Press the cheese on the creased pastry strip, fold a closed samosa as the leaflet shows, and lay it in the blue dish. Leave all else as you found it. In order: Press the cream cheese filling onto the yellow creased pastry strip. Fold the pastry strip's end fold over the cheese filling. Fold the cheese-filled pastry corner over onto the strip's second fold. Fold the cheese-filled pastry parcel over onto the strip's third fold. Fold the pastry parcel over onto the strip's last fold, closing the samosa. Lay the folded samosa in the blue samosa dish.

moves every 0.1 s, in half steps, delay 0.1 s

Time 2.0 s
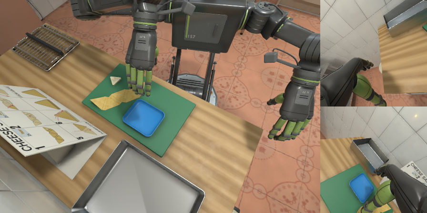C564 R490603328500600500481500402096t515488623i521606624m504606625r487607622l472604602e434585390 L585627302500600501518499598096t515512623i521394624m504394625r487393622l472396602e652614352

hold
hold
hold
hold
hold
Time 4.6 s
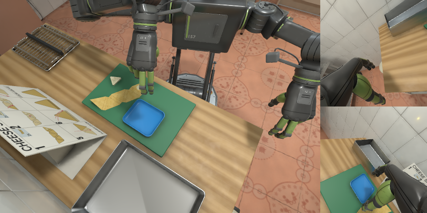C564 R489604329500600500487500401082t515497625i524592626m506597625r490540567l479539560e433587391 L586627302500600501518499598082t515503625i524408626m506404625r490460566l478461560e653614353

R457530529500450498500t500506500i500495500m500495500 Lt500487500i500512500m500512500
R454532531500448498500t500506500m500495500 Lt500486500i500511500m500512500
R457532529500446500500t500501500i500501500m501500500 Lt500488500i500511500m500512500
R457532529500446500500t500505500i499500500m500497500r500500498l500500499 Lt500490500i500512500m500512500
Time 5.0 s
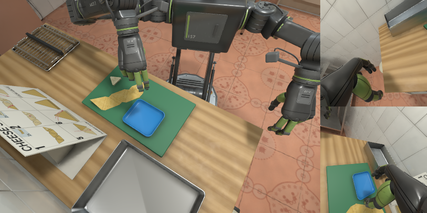C564 R479611335500600500526500403064t515507624i524586625m506587625r490540567l479539560e421600403 L585627302500600501518499598051t515486624i524421626m506419625r490460566l478461560e653614353

R457530529500446500500t500501500i500498500m500498500r500500499l501500500 Lt500491500i500513500m500512500
R456530531500446500500t500504500i500497500l500500499 Lt500491500i500513500m500512500
R457530529500446500500t500499500l500500501e485524538 Lt500490500i500512500m500512500
R457532529500444500500i500499500 Lt500490500i500507500m500511500
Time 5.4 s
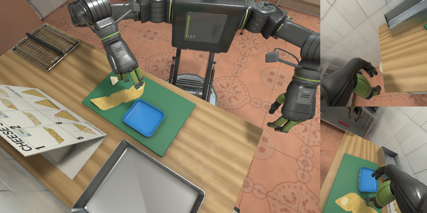C564 R471617340500600500558500418060t515510624i524585626m506585625r490540566l479539559e417607410 L586627302500600501518499598028t515477624i524435626m506432626r490460566l478461560e653614353

R457532529500444500500 Lt500489500i500505500m500506500
R457532529500446500500 Lt500499499i500503499m500501499
R458532529500446500500 Lt500497499i499504499m500503499r500499498l501499498
R458532531500446500500 Li500501500m500501500r500499500l501500500
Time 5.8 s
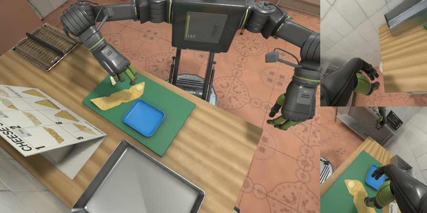C564 R462624345500600500585499448061t515509624i524584626m506585625r490540566l478539560e415611416 L585627302500600501518499598008t515466624i524443626m506442625r490460566l478461560e653614353

R458530531500446500500l500500499 Lt500495499i500501499m500503499r500499498l501500499
R457530529500446500500 Lr500500497l500500498
R457532529502444502500
R458532529502444502500 Lr500500497
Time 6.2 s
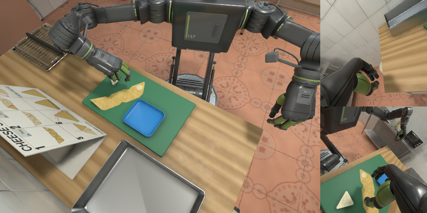C564 R451632352501600500600499490061t515509624i524584626m506585625r490540566l478539559e414615417 L585627302500600501518499598003t515463623i524445624m506444624r490459564l479461557e653614353

R460530530500446500500 Ll500499498
R461528528500450500500e503502494 Lr499499498
R468522523500460500500
R479512515500474500500
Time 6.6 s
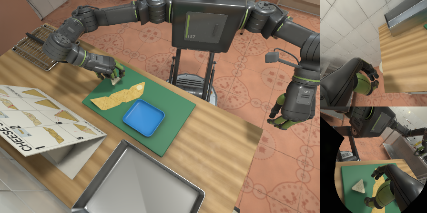C564 R443639357501600500597499525061t515509624i524584626m506585625r490540566l478539559e415616416 L585627302500600501518499598002t515462623i524445624m506445624r490459561l479460555e653614353

R491506507500486502500
hold
R502498502
hold
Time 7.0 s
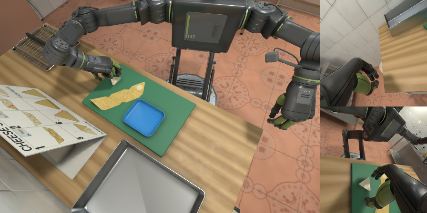C564 R440641359500600500593500537061t515509624i524584626m506585625r490540566l478539559e415617415 L585627302500600501518499598002t515462623i524445624m506445624r490459561l478460555e652614353

R502498502500500500500
hold
hold
L504498503
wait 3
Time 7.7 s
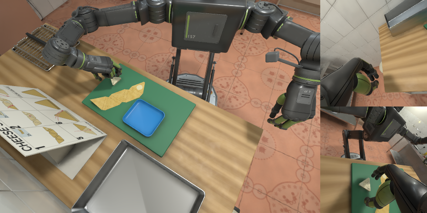C564 R440641359500600500593500537061t515509624i524584626m506585625r490540566l478539559e415617415 L586627302500600501518499598002t515462623i524445624m506445624r490459561l478460555e653614354

R510508514
R518520523500502500500
R515532521
R508538514
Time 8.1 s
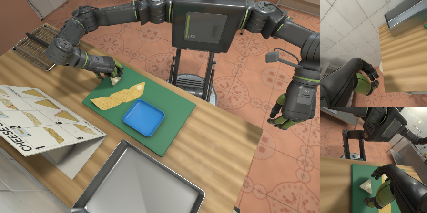C564 R442644362500600500593500537061t515509624i524584626m506585625r490540566l478539559e414618419 L586627302500600501518499598002t515462623i524445624m506445624r490459561l478460555e653614354

R505534507 L500498502
R502524502
R502512502
hold
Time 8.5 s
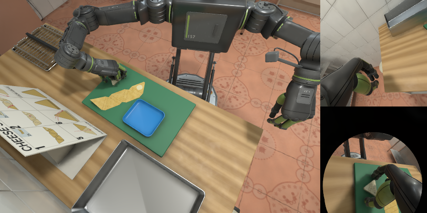C564 R443650363500600500593500536061t515509624i524584626m506585625r490540566l478539559e414619421 L585627302500600501518499598002t515462623i524445624m506445624r490459561l478460555e653614353

hold
Rt500501500
Rt500506500i500495500m500494500
R502500500500498500500t500512500i500488500m500488500
Rt500512500i500488500
R502500500500498500500t500512500i500488500m500488500
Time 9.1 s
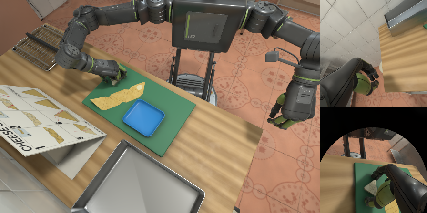C564 R443651363500600500593500537050t515512625i524577626m506577625r490540566l478539559e414619421 L586627302500600501518499598002t515462623i524445624m506445624r490459561l478460555e653614353

R504500501500498500500t500511500i500494500m500490500
Rt500503500i500494500m501500500
Rt500501499i500499499m500499499
Rt500503499i500498499m500498499r500500498l501501499
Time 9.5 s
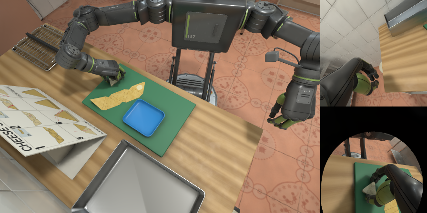C564 R443650363500600500593500538039t515516625i524569626m506571626r490540566l478539559e414619421 L586627302500600501518499598002t515462623i524445624m506445624r490459561l478460555e653614353

Rr500500497l501501498
Rt500506499i500498500m500495499l501500497
Rr500500497l500500498
Rr500501498l500500498
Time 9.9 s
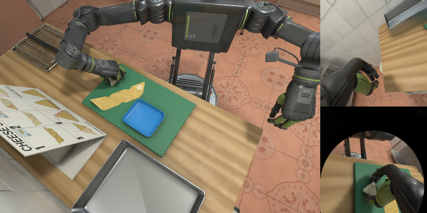C564 R443651363500600500593500538038t516516624i524566625m507571625r490540563l479539557e414619421 L586627302500600501518499598002t515462623i524445624m506445624r490459561l478460555e653614353

hold
R500498500
R500488500
R500476502
R502458500
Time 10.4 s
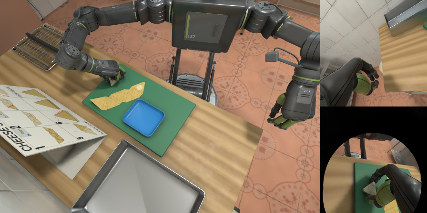C564 R443650363500600500593500538036t516517624i524565625m507571625r491541561l479540556e414619420 L586627302500600501518499598002t515462623i524445624m506445624r490459561l478460555e653614353

R503444496500502502500
R503450484500508502500
R503464468502514502500
R504476450501522504500e510484463
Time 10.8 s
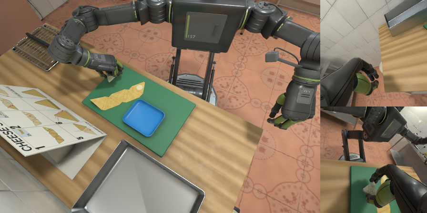C564 R443641361500600500594500535036t516517624i524565625m507571625r491541561l479540556e414617417 L586627302500600501518499598002t515462623i524445624m506445624r490459561l478460555e653614353

R505484434499528506500
R506488426499532508500
R507488424499534508500
R506486426497534508500
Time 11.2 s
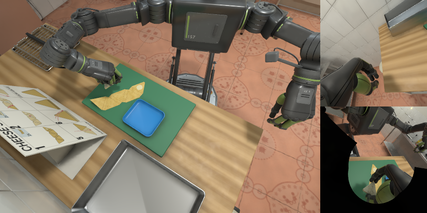C564 R444637346496600501599504514036t516518624i524565625m507571625r491541561l479540556e418614405 L585627302500600501518499598002t515462623i524445624m506445624r490459561l478460555e652614353

R505488432497530508500
R505490448497522506500
R503494468497514504500
R500496488498508502500
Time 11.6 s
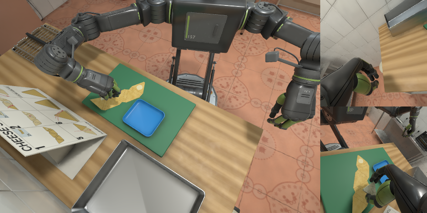C564 R445635332492600501599508494035t516518624i524565625m507571625r491541561l479540556e421612397 L586627302500600501518499598002t515462623i524445624m506445624r490459561l478460555e653614353

R500496498
hold
R502498502
hold
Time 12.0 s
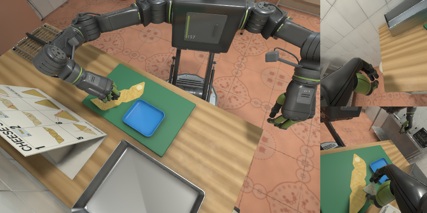C564 R445634331491600501599509491035t516518624i524565625m507571625r491541561l479540556e421612397 L586627302500600501518499598002t515462623i524445624m506445624r490459561l478460555e653614353

hold
hold
R501496504
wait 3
R502512502
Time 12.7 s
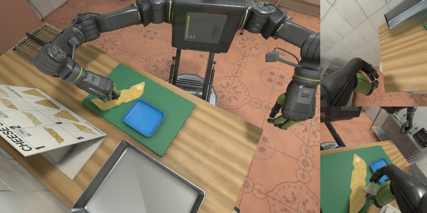C564 R445634332491600501599509492035t516518624i524565625m507570625r491541561l479540556e421612397 L586627302500600501518499598002t515462623i524445624m506445624r490459561l478460555e653614353

R503528505
R503548509500498500500
R503556509
R503550507e493514515
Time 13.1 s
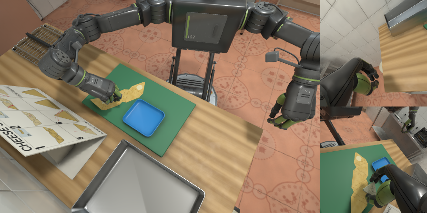C564 R445640332491600501599509492035t516518624i524565625m507570625r491541561l479540556e420615399 L586627302500600501518499598002t515462623i524445624m506445624r490459561l478460555e653614353

R503538505
R501526504
R502518502
R502508502
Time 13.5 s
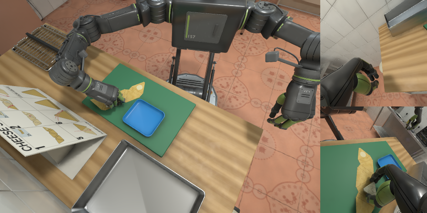C564 R446650333491600501599509492035t516518624i524565625m507570625r491541561l479540556e419618402 L586627302500600501518499598002t515462623i524445624m506445624r490459561l478460555e653614353

hold
L500498500
hold
Rt499503500m500498500
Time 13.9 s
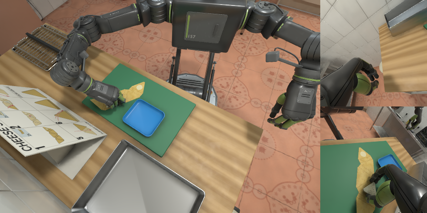C564 R446650333492600500599508492035t516517624i523564624m506569624r491541561l479540556e419618402 L586627302500600501518499598002t515462623i524445624m506445624r490459561l478460555e653614353

Rt500501500i500501500m500499500
R498504502t500499500m500501500
Rt500497500i500504500m500504500
Rt500496499i500505500m500505500
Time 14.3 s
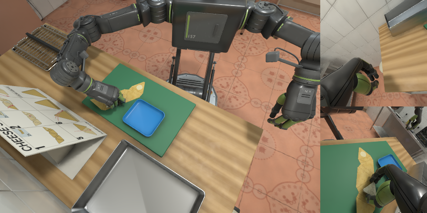C564 R446650333492600500599508492036t516516624i523564624m506569624r491541561l479540556e419618402 L586627302500600501518499598002t515462623i524445624m506445624r490459561l478460555e653614353

Rt500497500
Rt500499500i500504501m500504501
Rt500503500i500504501m500504501
hold
Ri500505502m500504502
R502500500m500504502
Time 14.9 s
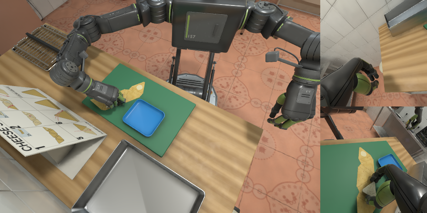C564 R445650333492600501599508492040t516515624i523567624m506572623r491541561l479540556e419618402 L586627302500600501518499598002t515462623i524445624m506445624r490459561l478460555e653614353

R502492500i501506502m501505502
R502484500
R496480501501500496500i501502500
R488480502499500492500i500504500m500501500r500500502l500500502
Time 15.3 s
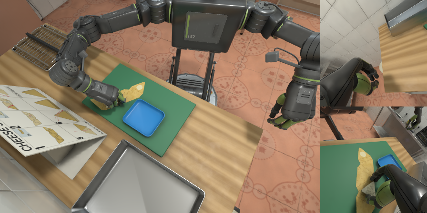C564 R445649333492600501599508492044t516516624i524572626m507576625r491541561l479540556e419618401 L586627302500600501518499598002t515462623i524445624m506445624r490459561l478460555e653614353

R482484501498500489500t500500501i500504500m499500500
R482488501498500489500l500499502
R490494500499500492500t500501501i500502500r499500502l500500502
hold
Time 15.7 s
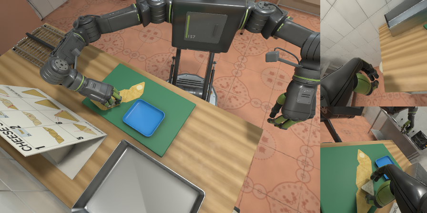C564 R442646332499600500600501492046t515516624i524576626m506577625r491541563l479539557e419618401 L586627302500600501518499598002t515462623i524445624m506445624r490459561l478460555e653614353

Rr500500502l500500502
hold
Rt499506500i500493500m500494500r500499502
R500498502500510502500t499512500i500487500m500488500r500499501
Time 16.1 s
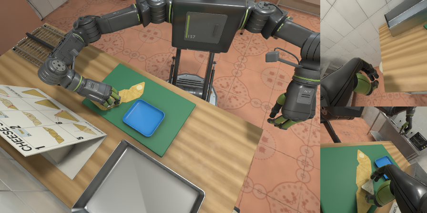C564 R442646332500600500600500492045t516517625i524577626m506577625r490541565l478539560e419618401 L586627302500600501518499598002t515462623i524445624m506445624r490459561l478460555e653614353

R502498502500522502500t500512500i500487500m500488500
R501496504500540500500t500512500i500487500m500487500
R501496504500556500500t500511500i500494500m500494500
R501498504500564500500t500504500i500494500m500494500
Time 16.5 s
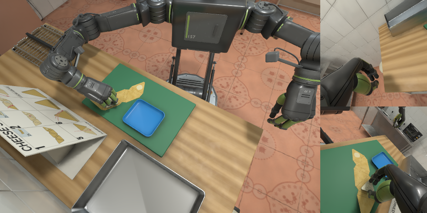C564 R442645333500600500596500471016t515530625i524561626m506562626r490540566l478539560e418618405 L586627302500600501518499598002t515462623i524445624m506445624r490459561l478460555e653614354

R504498503498566500500t500503499i500498499m500498499
R504498503498568500500t500504498i499495499m500496499r500500499l501500499e486494557
R504498503500568500500t500501500i500499500m500499500r499500500l501500500
R504498503500568500500t500504499i499498499m500498499r500500499l500500499
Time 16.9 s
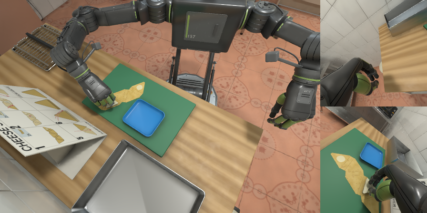C564 R442646333500600500570500429006t515536624i524556625m506558625r490540566l479539559e414618418 L585626302500600501518499598002t515462623i524445624m506445624r490459561l478460555e653613353

R503498505500568500500r500500498l500500498
R501496504500568502500r500500497
R504496503500568502500m500499500r500500497l501500497
R504496503498568500500l501501498
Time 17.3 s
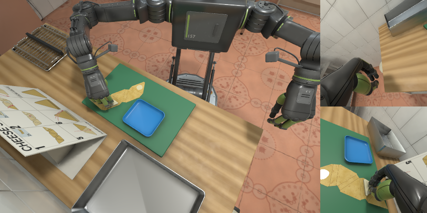C564 R443646333499600500521500402002t515539623i523555624m506557624r490540563l479539557e413617425 L586627302500600501518499598002t515462623i524445624m506445624r490459561l478460555e653613354

R504498503498566500500r500501498
R502498502500566500500l500501499
R504498503500562500500e504492474
R502498502500548500500r500501499l500500499
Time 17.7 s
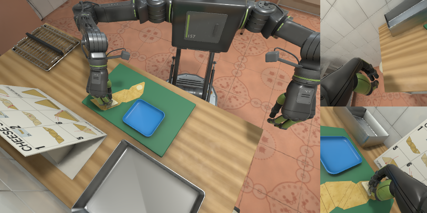C564 R443646334500600500478500402001t515539623i523555624m506556624r490541561l479540556e413617424 L586627302500600501518499598002t515462623i524445624m506445624r490459561l478460555e653613354

R502498502500532500500
R502504502500516500500
R502510502
R502514502
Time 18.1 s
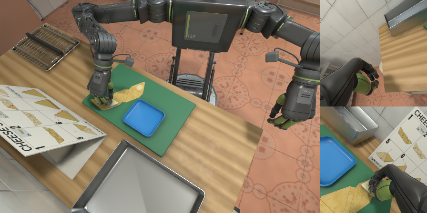C564 R443647334500600500459500409001t515539623i523555624m506556624r490541561l479540555e414616420 L586627302500600501518499598002t515462623i524445624m506445624r490459561l478460555e653613354

R502514502
hold
R502502502502500500500
R500490502
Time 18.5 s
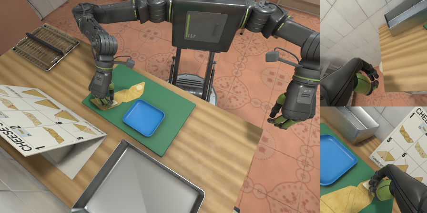C564 R443648334500600500459500409001t515540623i523555624m506556624r490541561l479540555e414616420 L586627302500600501518499598002t515462623i524445624m506445624r490459561l478460555e653613354

R498476502
R488464502
R475462504500502500500
R454474506500506500500
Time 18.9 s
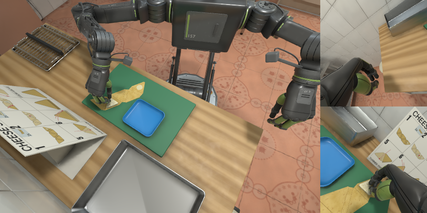C564 R441643334500600500459500409001t515539623i523555624m506556624r490541561l479540555e414615420 L586627302500600501518499598002t515462623i524445624m506445624r490459561l478460555e653613354

R434490505500508500500
R420498507500508500500
R415500508500508500500
R428510508500508500500
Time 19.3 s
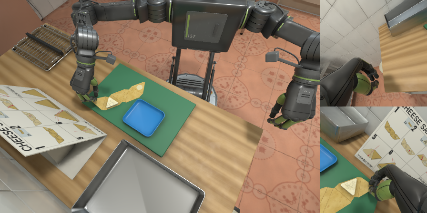C564 R424642335500600501453501412001t515539623i523555624m506556624r490541561l479540555e413615426 L586627302500600501518499598002t515462623i524445624m506445624r490459561l478460555e653613354

R450522506
R475532504498502502500
R491536503
R500532502
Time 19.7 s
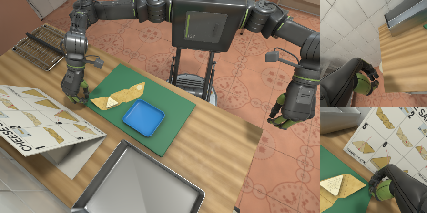C564 R417648335500600500451500413001t515539623i523555624m506556624r490541561l479540555e413617430 L585627302500600501518499598002t515462623i524445624m506445624r490459561l478460555e653613354

R502522502
R504510501
hold
hold
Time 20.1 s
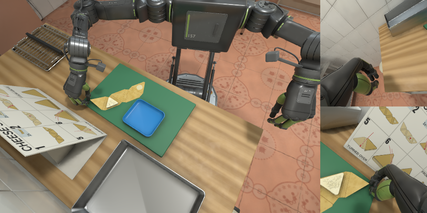C564 R417651335500600499451499413001t515540623i523555624m506556624r490541561l479540555e413617431 L586627302500600501518499598002t515462623i524445624m506445624r490459561l478460555e653613354

hold
R504498503
R508494503502502500500
R516492503
R524492500500500500500
R527494498
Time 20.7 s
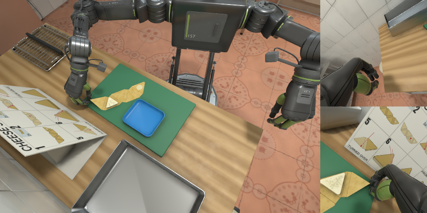C564 R419650336500600500450500413001t515540623i523555624m506556624r490541561l479540555e413617430 L585627302500600501518499598002t515462623i524445624m506445624r490459561l478460555e653613354

R523496498
R512492500
R504486501
R506476501
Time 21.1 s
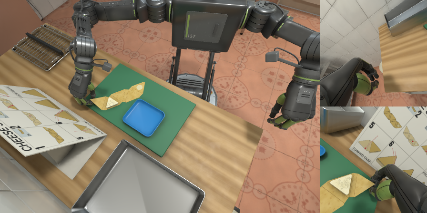C564 R423649335500600500451500413001t515540623i523555624m506556624r490541561l479540555e413617428 L586627302500600501518499598002t515462623i524445624m506445624r490459561l478460555e653613354

R510470500
R518468499e502488490 Le500500502
R522468500
R528470501
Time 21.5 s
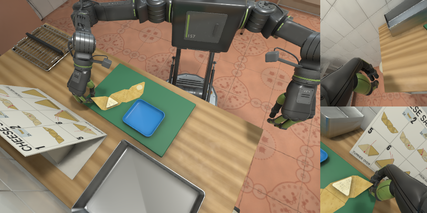C564 R425645335500600500451500413001t515540623i523555624m506556624r490541561l479540555e413616427 L585627302500600501518499598002t515462623i524445624m506445624r490459561l478460555e653613354

R533476499 L502496502
R535482498
R535484496
R535490498
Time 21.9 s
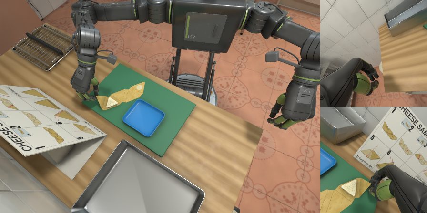C564 R432639334500600500451500413001t515540623i523555624m506556624r490541561l479540555e414614422 L586627302500600501518499598002t515462623i524445624m506445624r490459561l478460555e653613354

R535494498
R537500498
R537506498
R535512500
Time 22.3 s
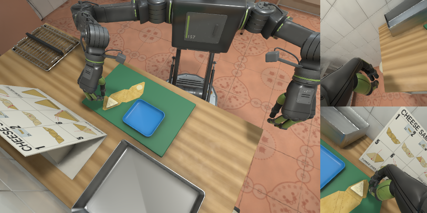C564 R438639333500600500451500413001t515540623i523555624m506556624r490541561l479540555e414614419 L586627302500600501518499598002t515462623i524445624m506445624r490459561l478460555e653613354

R531516499
R527520498
R522522500
R518522501
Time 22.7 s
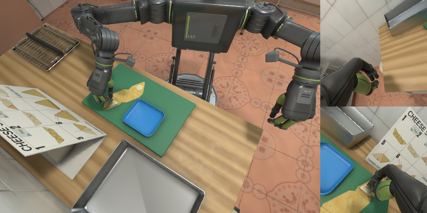C564 R446643333500600500451500413001t515540623i523555624m506556624r490541561l479540555e415615415 L586627302500600501518499598002t515462623i524445624m506445624r490459561l478460555e653613354

R512520502
R508518501
R506510501
R500490502
